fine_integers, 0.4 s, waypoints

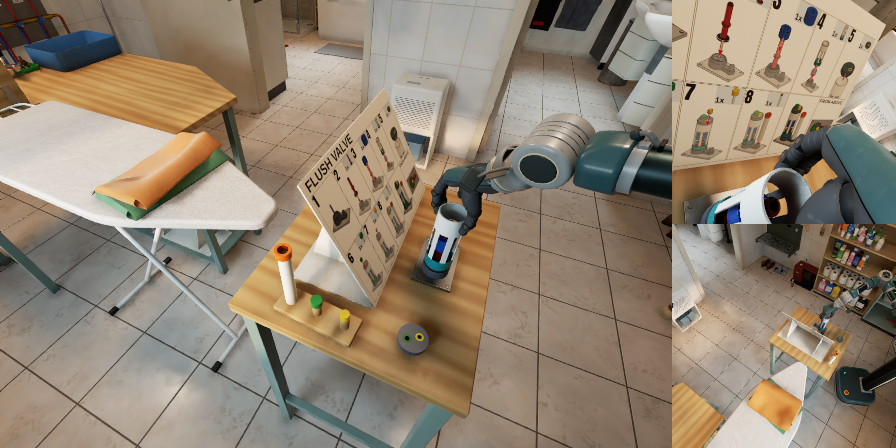R 555 -245 163, -1 -1 -100, 94 34 -1, 49, tips 15 13 124, 24 77 125, 6 77 125, -10 42 56, -22 42 51. Base. Head -3 45. Camera 132 -8 575, 71 -3 -70, -5 -100 0
55508,-24468,16290,-18039,-25708,201,4861,1497,1334,12396,2388,7654,12484,648,7737,12461,-988,4219,5617,-2178,4153,5104,0,0,0,-499,7793

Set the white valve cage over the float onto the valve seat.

55735,-24701,16010,-26062,-17563,191,3408,1599,3472,12041,2247,6656,12333,644,6915,12360,-999,4237,5606,-2123,4109,5131,5,2,-2,-473,7796
